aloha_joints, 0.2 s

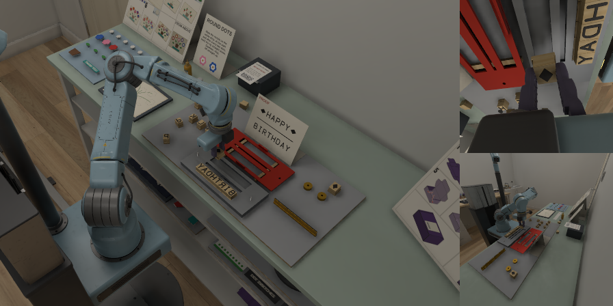R joints -48 61 -107 120 23 107 -23, 428 -75 81, 0 -1 -100, -100 -4 0, 23. Torso joints 342. Camera -190 -774 1087, 46 49 -74, 73 -68 0
[-0.833, 1.068, -1.870, 2.101, 0.395, 1.871, -0.404, 0.31, 0.342]

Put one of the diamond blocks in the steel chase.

[-0.841, 1.092, -1.871, 2.115, 0.410, 1.880, -0.377, 0.18, 0.342]
